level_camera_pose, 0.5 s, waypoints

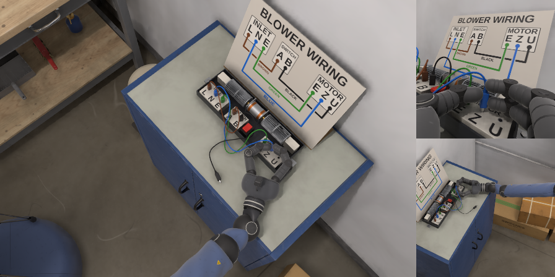R 201 1115 402, 35 -2 94, 93 -10 -35, 4, tips 0 -15 159, 15 8 160, -15 14 161. Base. Camera 1184, 0 93 36, 100 0 0
R550779351535498594593490465004t500500500i500500500m500500500 B500500500

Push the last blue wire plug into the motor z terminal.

R550780350535498594593490465000t500514492i500488493m500487493
